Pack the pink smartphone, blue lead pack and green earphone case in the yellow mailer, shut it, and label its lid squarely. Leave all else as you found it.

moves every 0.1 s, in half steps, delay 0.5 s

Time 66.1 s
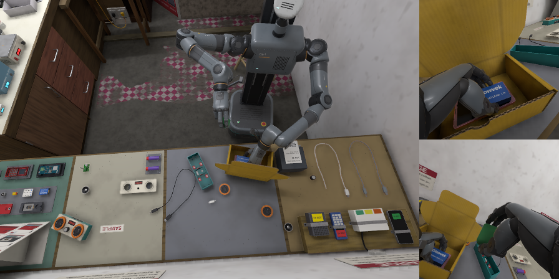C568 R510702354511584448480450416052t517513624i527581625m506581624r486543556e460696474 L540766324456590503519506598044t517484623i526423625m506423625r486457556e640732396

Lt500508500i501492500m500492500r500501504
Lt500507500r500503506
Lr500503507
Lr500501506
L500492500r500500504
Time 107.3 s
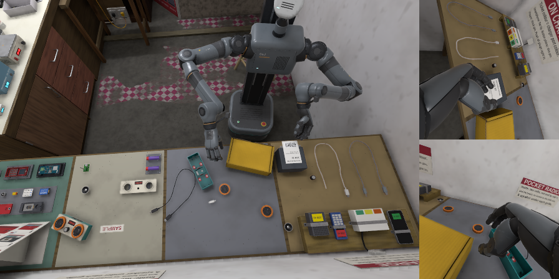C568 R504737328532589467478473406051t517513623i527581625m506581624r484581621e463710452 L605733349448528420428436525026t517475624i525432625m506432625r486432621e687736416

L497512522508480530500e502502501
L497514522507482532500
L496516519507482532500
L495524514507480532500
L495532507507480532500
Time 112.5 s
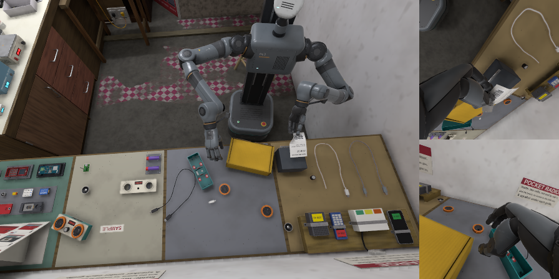C568 R504737328532588467478472406051t517513623i527581625m506581624r484581621e463710452 L605732350478512403500401488000t517460623i524449625m506447624r487452621e682744416

L501496498
hold
hold
B501500499
B507500489
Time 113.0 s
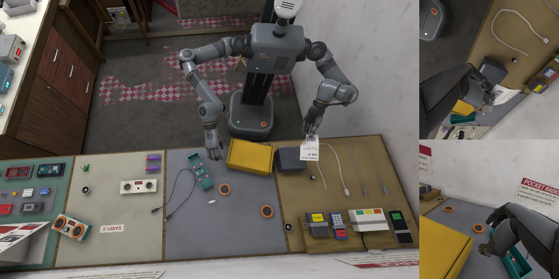C568 R504737328532589467478472406051t517513623i527581625m506581624r484581621e463710452 L613719342465517408498402483000t517460623i524449625m506447624r487452621e684739415

B519500472
R495502497 L496502495 B530499453
B536498443
L492504494 B534498446
B527499460
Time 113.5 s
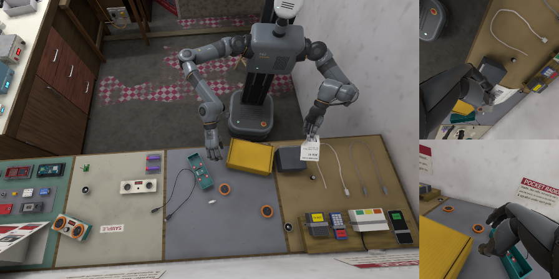C568 R504737328532589467478472406051t517513623i527581625m506581624r484581621e463710452 L613718342465516408498401483000t517460623i524449625m506447624r487452621e684738414

B514499480
R508492506
R509494504 L510496507
R504498501500500500500 L505498503
hold
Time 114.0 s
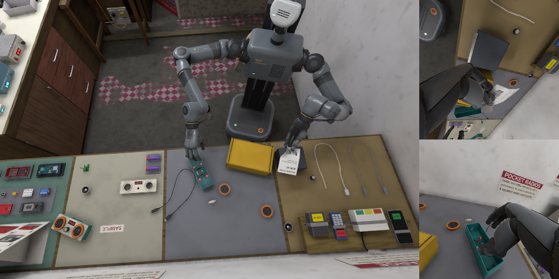C568 R475738328527589462464473411051t517513623i527581625m506581624r484581621e455710458 L585719324451517414495402483000t517460623i524449625m506447624r487452621e667738385

hold
hold
hold
R513498502t500503500i500497500m500497500r500497500 L499500502501506498500
R528500505500498500500t500505500i500495500m500495500r500495500 L494504501499514497500
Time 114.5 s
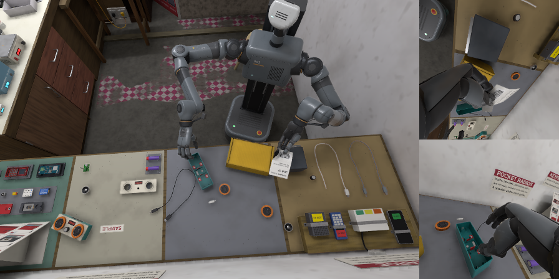C568 R470736329525588461461472412051t517513623i527581625m506581624r484581621e453710459 L580718322448516416495401484000t517460623i524449625m506447624r487452621e663738379

R553502507500496500500r500495500 L490506500499524494500
R575498511500496500500t500502500i500499500m500499500r500496500 L487506501500530493500
R593498513500494500500t500507500i500496500m500499500 L487508501501534491500
R599498515500494500500t500501500i500499500 L486508500501536491500
R596500512500494500500t500506499i500496499m500497499 L484508501500536493500
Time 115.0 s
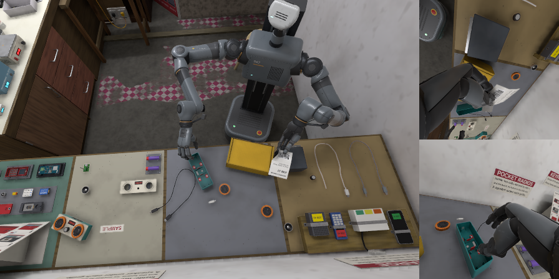C568 R470737329526588461461473412050t517513623i527580625m506581624r484581621e453710459 L579719322447517417494402484000t517460623i524449625m506447624r487452621e663738379

R585500510500494500500t500498500i500501500m500499500e503506478 L483508500500536493500
R562498509i500501500 L483508500501536491500
R537498506500498500500 L483508500501536491500
R515500503 L483508500500536493500e480500491
R504500501 L482508502500534493500
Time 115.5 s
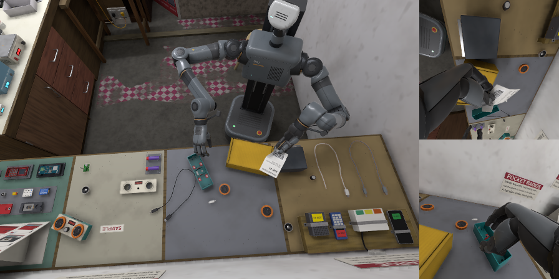C568 R491737332527588462465472411038t517520624i526574625m506576624r485575621e453712457 L575721322427522435483402486000t517460623i524449625m506447624r487452621e663739380

L482508502501534491500
L483508500500534490500
L481506499498536492500
L481506499500536493500
L481508499501536491500
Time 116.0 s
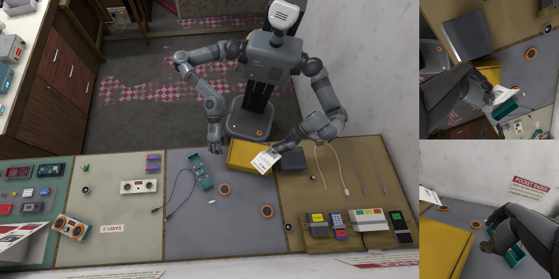C568 R506736335528588463467472410040t517519623i526575624m506575624r485575621e454714453 L570723323411528463473404493000t517460623i524449625m506447624r487452621e660738378

L480508501501536491500
L480508501501536491500e477470484
L480508501501534491500t503487495i499509497m500505497e477466484
L481510499500534490500e473468486
L480514501500534490500e476464489
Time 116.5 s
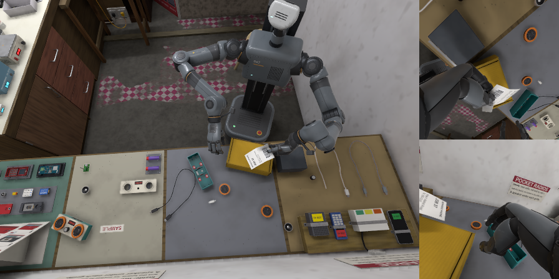C568 R506737335528588463467472410040t517519623i526575624m506575624r485575621e454714453 L564726324407535495465407503000t517460623i524449625m506447624r487452621e654735374

L483522500498526492500e484470491
L488532499498518492500e491484496
L494538501500510493500e495492497
L497536501499504494500e498502499
L500536500497500493500e497512501
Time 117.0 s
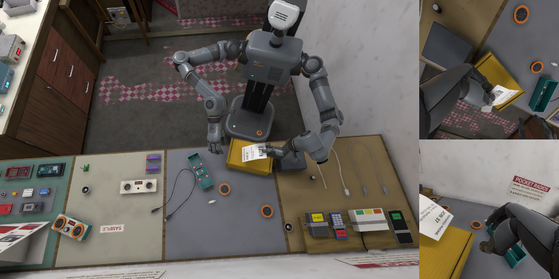C568 R506737335528588463467472410040t517519623i526575624m506575624r485575621e454714453 L559728325413543526460410515000t517460623i524449625m506447624r487452621e646728369

L500536500499500494500e499512502
L500532500499500494500
L500526500
L500516500499500497500
hold
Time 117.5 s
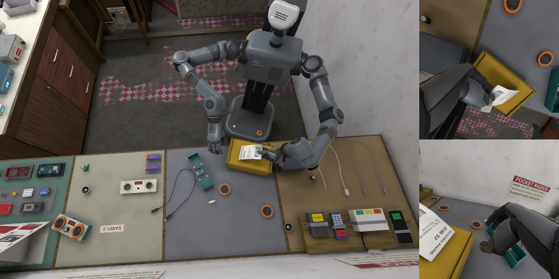C568 R506737334528588463467472410040t517519623i526575624m506575624r485575621e454714453 L556737326422549539456413522000t517460623i524449625m506447624r487452621e644723368

hold
hold
hold
hold
L502498501t503486495i499509496m500504498
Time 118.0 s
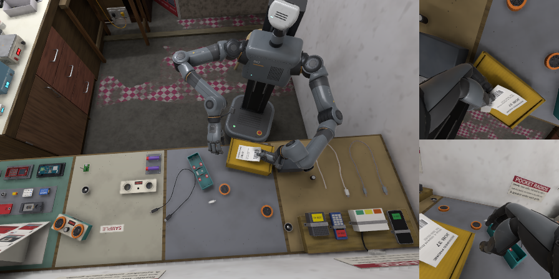C568 R506737334528588463467472410040t517519623i526575624m506575624r485575621e454714453 L557745325424553539452415523000t517460623i524449625m506447624r487452621e644726368

hold
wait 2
R511502498497498501500 L503500502500496500500
R525504495496498502500 L509500504500494500500
R546508490492496504500
R565512484490494508500
